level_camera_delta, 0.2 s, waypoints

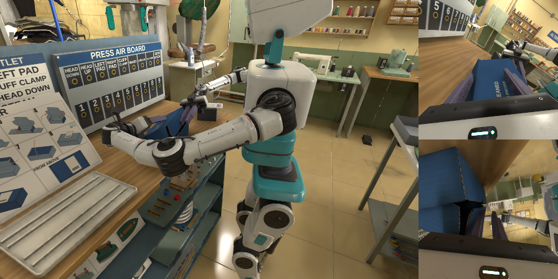R -98 415 900, -24 25 -94, 90 -30 -31, 19. L -228 427 895, 37 23 90, 77 -62 -16, 91. Base. Camera 525, 1 49 87, 100 -3 0

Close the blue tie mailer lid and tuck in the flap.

R491500503505501522501 L503506499499501504499 B500500500
